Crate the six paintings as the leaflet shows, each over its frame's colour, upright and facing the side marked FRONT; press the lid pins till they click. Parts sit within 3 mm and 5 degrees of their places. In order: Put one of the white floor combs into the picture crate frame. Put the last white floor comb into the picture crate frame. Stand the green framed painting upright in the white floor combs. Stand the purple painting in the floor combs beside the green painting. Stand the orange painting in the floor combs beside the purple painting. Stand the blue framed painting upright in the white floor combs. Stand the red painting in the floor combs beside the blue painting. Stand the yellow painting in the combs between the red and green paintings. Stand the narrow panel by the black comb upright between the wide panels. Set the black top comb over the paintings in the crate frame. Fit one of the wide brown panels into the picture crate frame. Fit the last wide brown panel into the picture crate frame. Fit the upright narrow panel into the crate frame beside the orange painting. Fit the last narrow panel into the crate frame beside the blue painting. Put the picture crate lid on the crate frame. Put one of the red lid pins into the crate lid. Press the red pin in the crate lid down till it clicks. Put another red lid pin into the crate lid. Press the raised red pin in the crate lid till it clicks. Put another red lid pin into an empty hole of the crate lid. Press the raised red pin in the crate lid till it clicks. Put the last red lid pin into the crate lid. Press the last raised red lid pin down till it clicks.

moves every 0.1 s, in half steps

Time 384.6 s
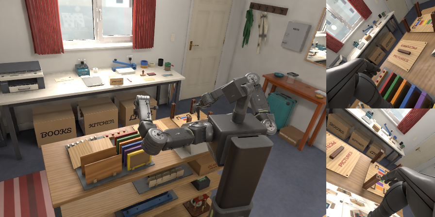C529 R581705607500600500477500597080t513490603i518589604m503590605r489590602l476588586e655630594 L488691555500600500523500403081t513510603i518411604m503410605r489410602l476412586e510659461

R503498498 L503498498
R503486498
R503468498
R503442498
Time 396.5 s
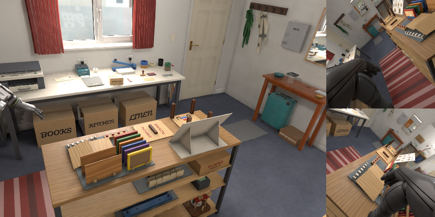C529 R340685527501600500581499558080t513490603i518589604m503590605r489590602l476588586e357623449 L257690594501600500419501442081t513510603i518411604m503410605r489410602l476412586e184659540

B504528474
B503523477
B503519481
B502515486
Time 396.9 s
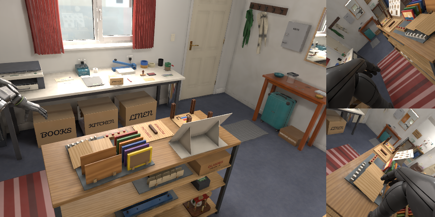C529 R343686531500600500585500552080t513490603i518589604m503590605r489590602l476588586e353623451 L265690603500600500415500447081t513510603i518411604m503410605r489410602l476412586e186659556

B501511490
B500506494
B500503498
B500503498
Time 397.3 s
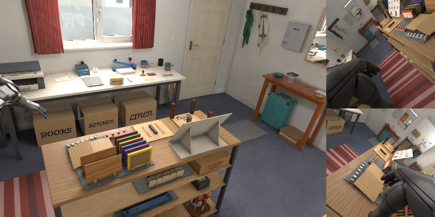C529 R342686532500600500586500551080t513490603i518589604m503590605r489590602l476588586e351623453 L265691605500600500414500449081t513510603i518411604m503410605r489410602l476412586e186659561

B500506494
B500511489
B499517485
B499521482
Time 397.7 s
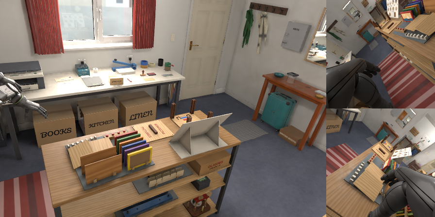C529 R342686533500600500588500548080t513490603i518589604m503590605r489590602l476588586e348623454 L268690609500600500412500452081t513510603i518411604m503410605r489410602l476412586e186659567

B499525478
B499529474
B499533471
B499536468
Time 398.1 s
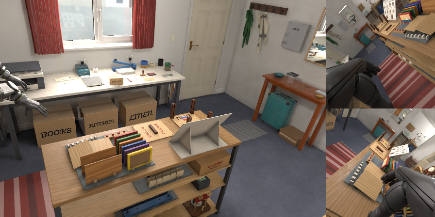C529 R340686538500600500591500541080t513490603i518589604m503590605r489590602l476588586e340623458 L272690619500600500409500459081t513510603i518411604m503410605r489410602l476412586e188659583

B499539464
B499543461
B499547459
B499550456
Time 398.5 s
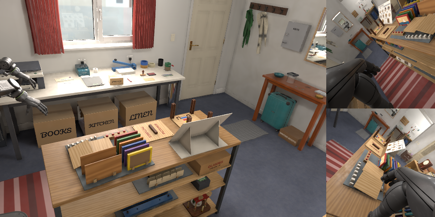C529 R339686544500600500596500529080t513490603i518589604m503590605r489590602l476588586e329623465 L281690633500600500404500471081t513510603i518411604m503410605r489410602l476412586e193659606

B500552453
B500554451
B500556450
B499558448
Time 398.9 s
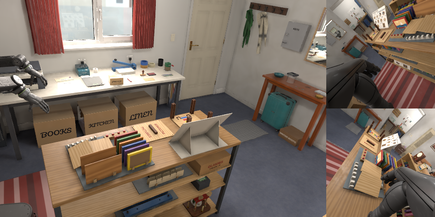C529 R338686553500600500599500515080t513490603i518589604m503590605r489590602l476588586e317623475 L295691649500600500401500485081t513510603i518411604m503410605r489410602l476412586e203659635

B500560447
B502561443
B502562443
B500562445
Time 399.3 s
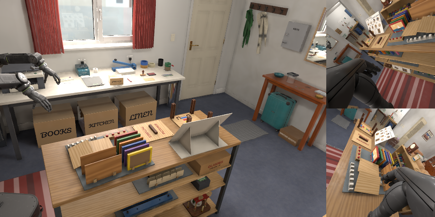C529 R340686560500600500600500498080t513490603i518589604m503590605r489590602l476588586e304623490 L313690663500600500400500502081t513510603i518411604m503410605r489410602l476412586e217659664

B499563446
B499562446
B499561445
B499560445
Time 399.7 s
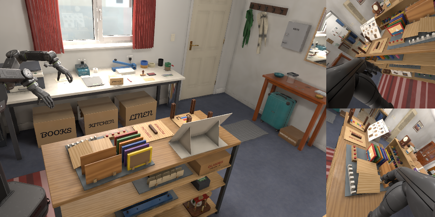C529 R341686570500600500598500481080t513490603i518589604m503590605r489590602l476588586e295622506 L332690675500600500402500519081t513510603i518411604m503410605r489410602l476412586e238659693

B500560446
B500559448
B500558450
B500555451
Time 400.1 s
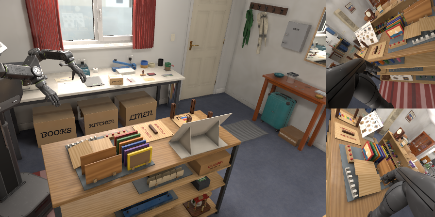C529 R347686580499600499594501466080t513490603i518589604m503590605r489590602l476588586e287622521 L355692686499600499406499534081t513510603i518411604m503410605r489410602l476412586e260659715

B500552453
B499549455
B498547458
B498544461
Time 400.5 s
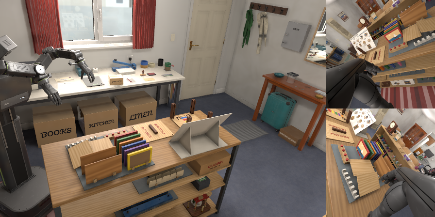C529 R349686584500600500588500453080t513490603i518589604m503590605r489590602l476588586e283621535 L371690687500600500412500547081t513510603i518411604m503410605r489410602l476412586e283659732

B499541464
B499537466
B499533469
B499530473
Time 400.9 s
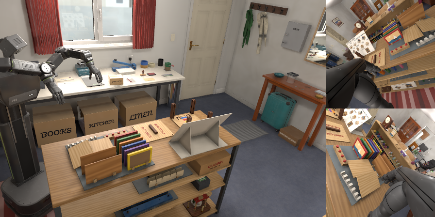C529 R352686589500600500583500445080t513490603i518589604m503590605r489590602l476588586e282621547 L385691689500600500417500555081t513510603i518411604m503410605r489410602l476412586e303659742

B499526477
B499521481
B500517485
B500513489
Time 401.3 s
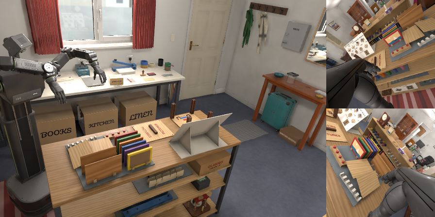C529 R355686591500600500580500440080t513490603i518589604m503590605r489590602l476588586e282621554 L392691690500600500420500560081t513510603i518411604m503410605r489410602l476412586e314659747

B500509492
hold
B501504499
B504509499
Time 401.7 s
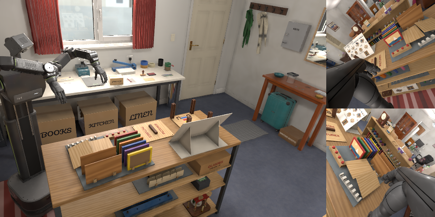C529 R355686591500600500580500439080t513490603i518589604m503590605r489590602l476588586e282621555 L394690689500600500420500561081t513510603i518411604m503410605r489410602l476412586e317659748

B509517498
B513526497
B517534496
B520540495
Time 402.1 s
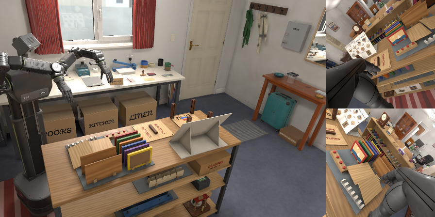C529 R367686596500600500579500439080t513490603i518589604m503590605r489590602l476588586e292621561 L407690694500600500421500561081t513510603i518411604m503410605r489410602l476412586e329659753

B523545494
B525550494
B527554493
B528556493
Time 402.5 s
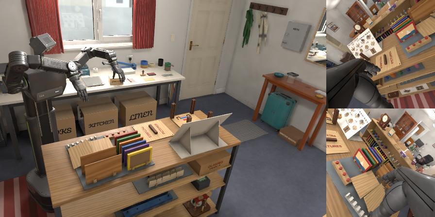C529 R389686605500600500578500437080t513490603i518589604m503590605r489590602l476588586e313621571 L431690702500600500422500563081t513510603i518411604m503410605r489410602l476412586e353659762

B528557493
B528556493
B528554493
B526552494
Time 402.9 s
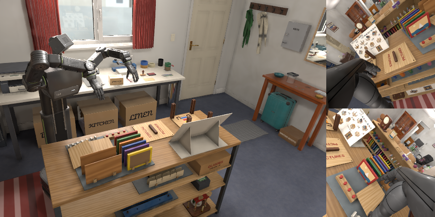C529 R413686615499600500576500435080t513490603i518589604m503590605r489590602l476588586e336621581 L457691711500600500424500565081t513510603i518411604m503410605r489410602l476412586e380659772

B524548494
B521542495
B518536496
B515530496
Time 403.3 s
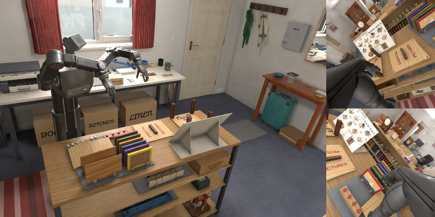C529 R431686621499600500575500434080t513490603i518589604m503590605r489590602l476588586e353621589 L476691717499600500425500566081t513510603i518411604m503410605r489410602l476412586e401659780

B511522497
B507513498
hold
hold
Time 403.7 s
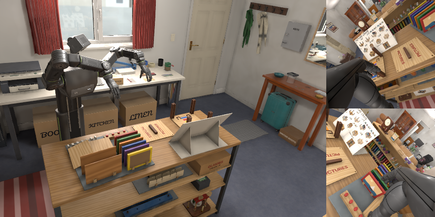C529 R435686622499600500575500434080t513490603i518589604m503590605r489590602l476588586e359621592 L481691718499600500425500566081t513510603i518411604m503410605r489410602l476412586e408659782

hold
hold
hold
hold
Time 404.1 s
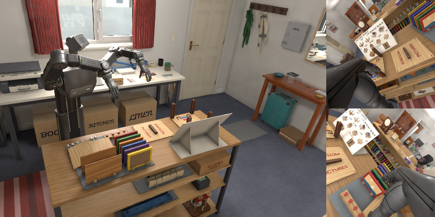C529 R435686622500600500575500434080t513490603i518589604m503590605r489590602l476588586e360621592 L481690718500600500425500566081t513510603i518411604m503410605r489410602l476412586e409659782

hold
hold
hold
R496502501
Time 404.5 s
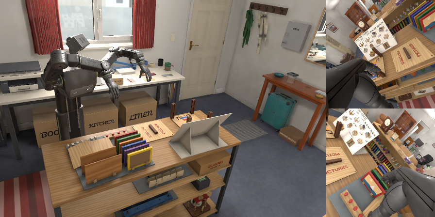C529 R435686622500600500575500434080t513490603i518589604m503590605r489590602l476588586e360621592 L481690718500600500425500566081t513510603i518411604m503410605r489410602l476412586e408659782

R496506505506502501500
R493510512514504503500e498500497
R490516521528508506500e494500494
R485518531542512506500e491500489
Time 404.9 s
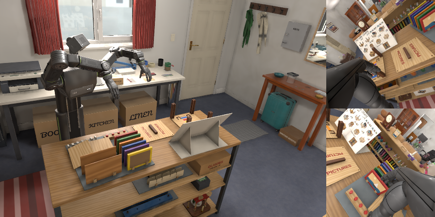C529 R434687625498600509573508432080t513490603i518589604m503590605r489590602l476588586e360622592 L481691718500600500425500566081t513510603i518411604m503410605r489410602l476412586e409659782

R482520543557516506500e488504486
R483516554570522509500e487506480
R487506564585530509500e486508478
R497490572596540509500e484510472
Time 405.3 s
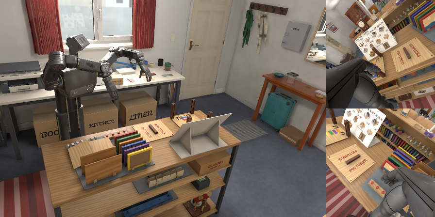C529 R432689635497588546563537432080t513490603i518589604m503590605r489590602l476588586e358622589 L481690718500600500425500566081t513510603i518411604m503410605r489410602l476412586e409659782

R508470571610550507500e480512470
R523448564619562506500e478514467
R542422546628574505500e476516463
R561402517635588505500e475518461
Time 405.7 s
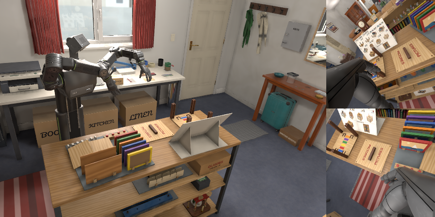C529 R437679647519543588541578453080t513490603i518589604m503590605r489590602l476588586e355624584 L481690718500600500425500566081t513510603i518411604m503410605r489410602l476412586e409659782

R582388475640602506500e472518461
R596388423642614510500e469520460
R599398366642626512500e467522460
R593424310640636516500
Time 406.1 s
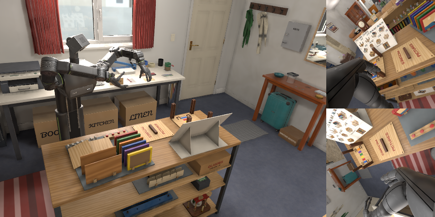C529 R454660634571480567523597504080t513490603i518589604m503590605r489590602l476588586e351628578 L481690718500600500425500566081t513510603i518411604m503410605r489410602l476412586e409659782

R574460266638644522500e465524461
R544502235635648527500e467526464
R508544223630648535500e466526467
R468582232624646541500e469524470
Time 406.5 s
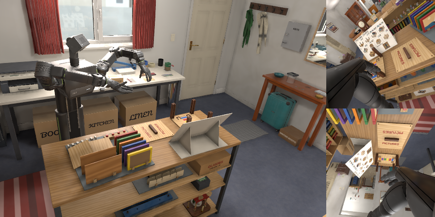C529 R463659591594476477533579551080t513490603i518589604m503590605r489590602l476588586e345632571 L481690718500600500425500566081t513510603i518411604m503410605r489410602l476412586e408659782

R435608258620638546500e473524473
R408624297617630548500e474524474
R392628341613618548500
R385624386611606549500
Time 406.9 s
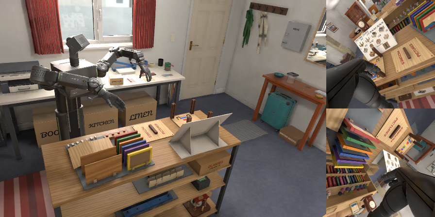C529 R448679556555531422558553562080t513490603i518589604m503590605r489590602l476588586e341637566 L481690718500600500425500566081t513510603i518411604m503410605r489410602l476412586e408659782

R384614428607594547500e481524482
R389600465603584545500e484524482
R397580493598572541500e485522484
R409560514592560538500e486520485
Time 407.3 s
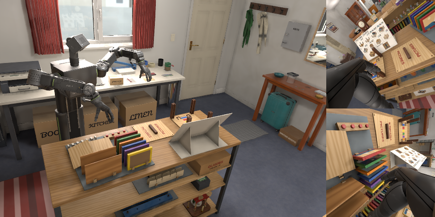C529 R430696551509579439575535556080t513490603i518589604m503590605r489590602l476588586e337641563 L481690718500600500425500566081t513510603i518411604m503410605r489410602l476412586e408659782

R424542526584550534500e487518487
R437526532576540529500e489516490
R450514533566532524500e492514491
R460506531555524519500e493512493
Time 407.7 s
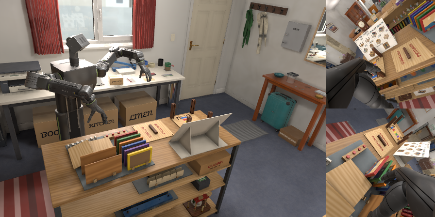C529 R420701557485596476583525551080t513490603i518589604m503590605r489590602l476588586e335644561 L481690718500600500425500566081t513510603i518411604m503410605r489410602l476412586e408659782

R469502525543518515500e492508495
R479500519530512509500
R486500512518508505500
hold
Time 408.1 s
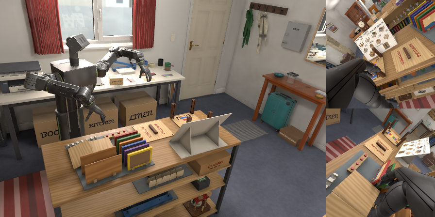C529 R416701560479598493585521549080t513490603i518589604m503590605r489590602l476588586e334646560 L481690718500600500425500566081t513510603i518411604m503410605r489410602l476412586e408659782

hold
R496500501503500501500
hold
hold
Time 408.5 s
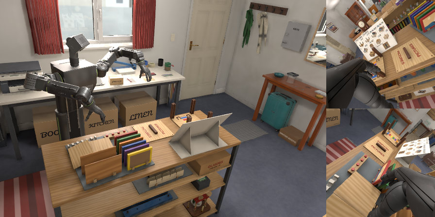C529 R416700560479598495585521549080t513490603i518589604m503590605r489590602l476588586e334646560 L481690718500600500425500566081t513510603i518411604m503410605r489410602l476412586e408659782

hold
R498492501t500505501i500495501m500495500r500495500l500497502
R498486501t500510501i500490501m500489500r500489500l500492504
R498494501t500511501i500488501m500488500r500488500l500491504e499506498
R497516499t500513500i500488500m500488500r500488500l501491504e498516494
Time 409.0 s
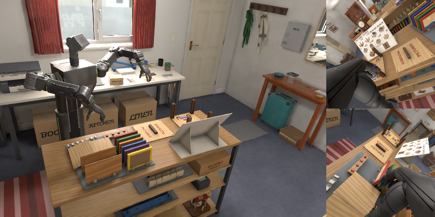C529 R416699560479598495585521549069t513498605i518579606m503580605r490580602l476581589e334646560 L481690718500600500425500566081t513510603i518411604m503410605r489410602l476412586e408659782

R497558499t500512500i500489500m500488500r500488500l501493502
R497594499t500512500i500489500m500488500r500488500l500489502
R497622499t500513500i500489500m500488500r500488500l500486501
R496634501t500512500i500488500m500488500r500488500l500488500e512550485
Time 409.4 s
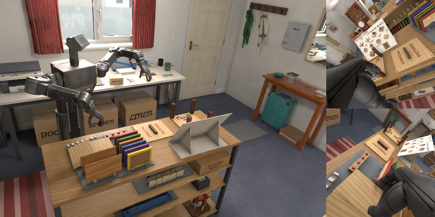C529 R416711560479598495585521549041t513512605i518566606m503566605r490566602l477568592e335652558 L481690718500600500425500566081t513510603i518411604m503410605r489410602l476412586e408659782

R496640501t500510500i500489500m500489500r500489500l500490500e516552487
R496640501t500505500i500494500m500495500r500495500l500496500e520554490
R497640502t500503500i500496500m500496500r500496500l500495500e523558492
R498636501499502498500t500500499m500499500e523556495
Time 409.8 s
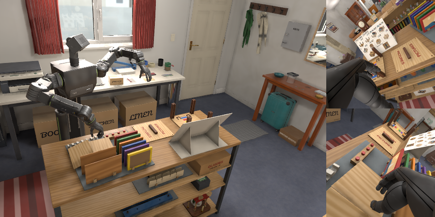C529 R416733560479598495585521549022t513521605i518556606m503557605r490557602l477559592e338661556 L481690718500600500425500566081t513510603i518411604m503410605r489410602l476412586e408659782

R497620499t501509497i500493498m500496499
R496598501t500502500i500499500m500499500
R496564501t500506499i500497499m500498499
Rt501513497i500494498m500496499
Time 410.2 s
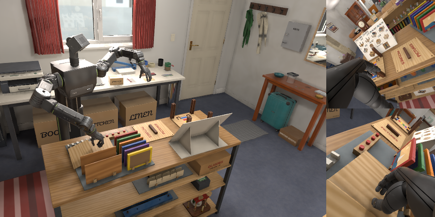C529 R416749560479598495585521548015t513526604i518552605m503554605r490555602l477557592e341669556 L481690718500600500425500566081t513510603i518411604m503410605r489410602l476412586e408659782

Rt500498501i500502500m500501500
hold
Rt499491502
hold
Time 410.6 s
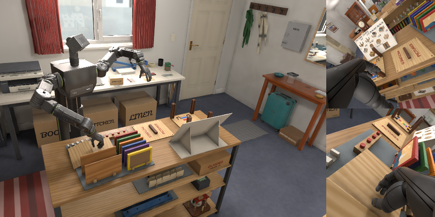C529 R416751560479598495585521548016t513525604i518554605m503555605r490555602l477557592e341670556 L481690718500600500425500566081t513510603i518411604m503410605r489410602l476412586e408659782

hold
hold
R498502501
hold
R500504500
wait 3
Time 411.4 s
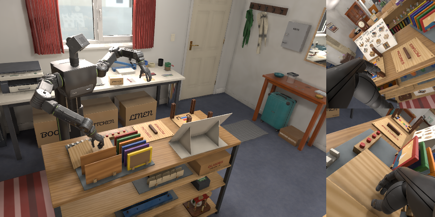C529 R416751560479598495585521548018t513524604i518554605m503555605r490555602l477557592e342671556 L481690718500600500425500566081t513510603i518411604m503410605r489410602l476412586e408659782

R492502498494498509500
R488502496488496518500e518494505
R482504495483496528500e524494508
R481506493480496535500e534496511
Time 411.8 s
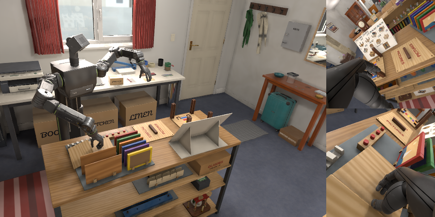C529 R414751559469595489582532548018t513524604i518554605m503555605r490555602l477557592e344670556 L481690718500600500425500566081t513510603i518411604m503410605r489410602l476412586e408659782

R477508491477496539500e539502513
R477510491478496536500e536506512
R475514488483498528500
R475514488487498520500
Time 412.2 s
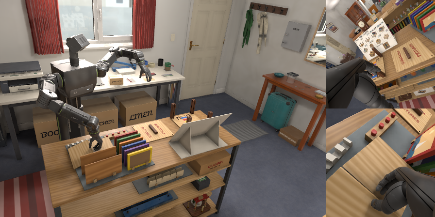C529 R411753557453586479573551545018t513524604i518554605m503555605r490555602l477557592e349671558 L481691718500600500425500566081t513510603i518411604m503410605r489410602l476412586e408659782

R475512488
R479512490
R484508494
hold
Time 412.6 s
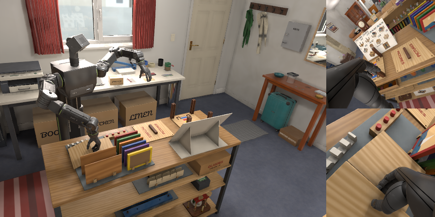C529 R408754556450583476571555544018t513524604i518554605m503555605r490555602l477557592e349672558 L481690718500600500425500566081t513510603i518411604m503410605r489410602l476412586e408659782

hold
hold
Rt500502500i500498500m500498500r500497500l500497500
Rt500505500i500496500m500496500r500495500l500495500
Rm500496500r500494500l500495500
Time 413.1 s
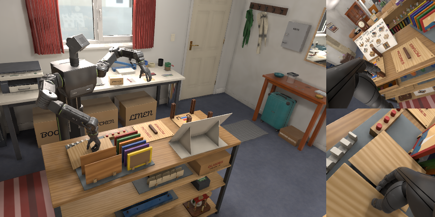C529 R407754556450583476571555544013t513526604i518552605m503552605r490552602l477553592e349672558 L481690718500600500425500566081t513510603i518411604m503410605r489410602l476412586e408659782

Rt500504500i500496500m500495500r500494500l500494500
Rt500504500i500496500m500495500r500494500l500495500
Rt500504500i500496500m500495500r500494500l500494500
Rt500504500i500496500m500495500r500495500l500495500
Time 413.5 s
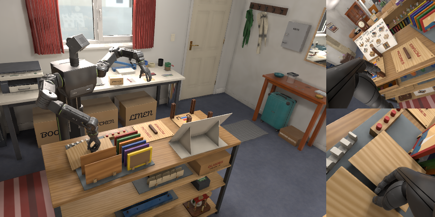C529 R407754556450583476571555544004t513531604i518547605m503547605r489544603l477547592e349672558 L481690718500600500425500566081t513510603i518411604m503410605r489410602l476412586e408659782

Rt500504500i500495500m500495500
Rt500499500i500495500m500495500
Rt500502500i500499500m500500499r500498500l500497500
Rt500506498i500499499m500500499
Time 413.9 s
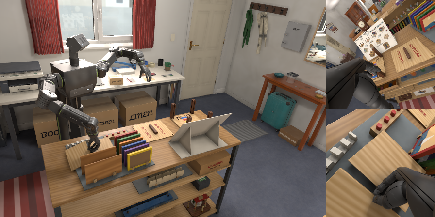C529 R407754556450583476571555544000t513532605i518543605m503543605r489542603l476543592e349672558 L481690718500600500425500566081t513510603i518411604m503410605r489410602l476412586e408659782

Rt501508497i500499498
Rt501508498i500497499m500498500r500501499l501500500
Rt501507498l501502500
Ri499496499r500501500
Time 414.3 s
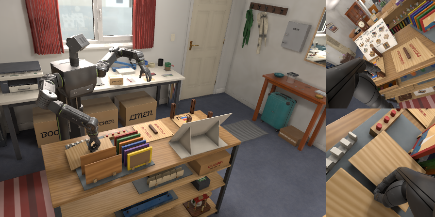C529 R407754556450583476571555544000t513537604i518544605m503543605r489542602l477543592e349672558 L481690718500600500425500566081t513510603i518411604m503410605r489410602l476412586e408659782

Ri499495498m500498499
R497502499t501506498
hold
Rt500502499i500498499m501500500
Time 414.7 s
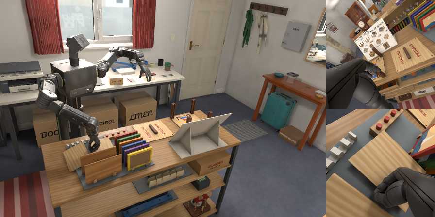C529 R407754556450583476571555544000t513537604i517544605m503542605r489542602l477544592e349672558 L481690718500600500425500566081t513510603i518411604m503410605r489410602l476412586e408659782

Rm501500500
Rm500499500
Rm500499500
hold
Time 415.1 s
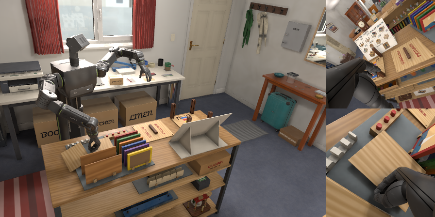C529 R407754556450583476571555544000t512536604i518544605m504542605r489542602l477544592e349672558 L481690718500600500425500566081t513510603i518411604m503410605r489410602l476412586e408659782

hold
hold
R492502498505498492500t501502500m499500500r500501500
R483504497510496482500t500496501i500504501m499506501r500506501l498506501
R475508495516492470500t500486501i500513501m500512500r500516501l498514501
